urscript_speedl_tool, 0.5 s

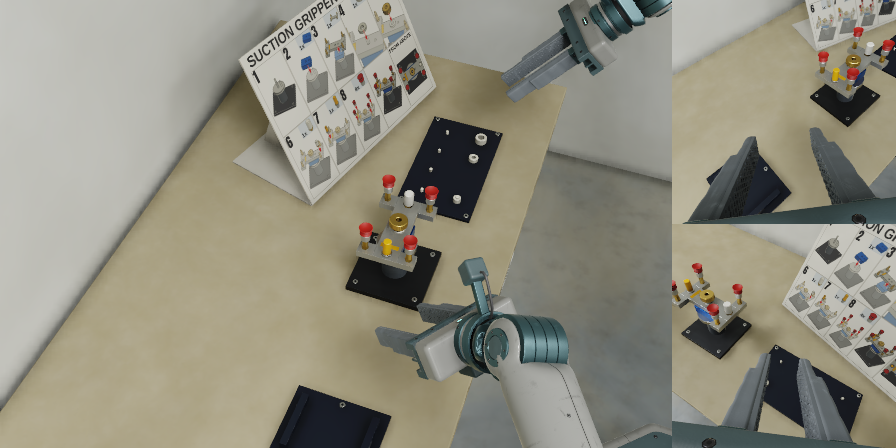R 298 950 1158, -73 68 -6, -8 0 100, 31. L 98 969 690, -41 68 61, 83 0 56, 58. Base. Camera 2062, 0 75 67, 100 -1 0

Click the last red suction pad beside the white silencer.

speedl(in_tool([0.000, 0.001, 0.000, 0.00, 0.00, 0.01]), a=5) # right
rq_move(194) # right
speedl(in_tool([0.000, 0.000, 0.001, 0.00, 0.00, 0.00]), a=5) # left
rq_move(140) # left
set_base([0.000, 0.000, 0.000])
